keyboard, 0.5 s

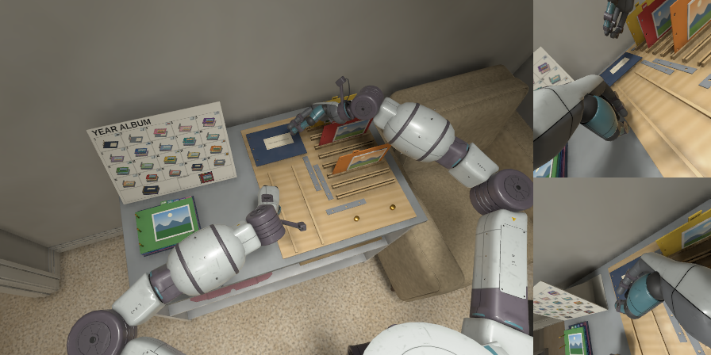R 92 895 626, -84 37 -40, -7 66 75, 13, tips 21 41 153, 30 74 154, 6 75 154. L 11 1010 373, 0 100 2, 5 2 -100, 12, tips 22 -42 153, 30 -74 155, 6 -75 154. Base. Camera 1080, 0 90 44, 100 0 0

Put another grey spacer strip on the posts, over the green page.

R> d95 r35 w60 i12 q2 j6 x1 L> d121 f11 w15 q7
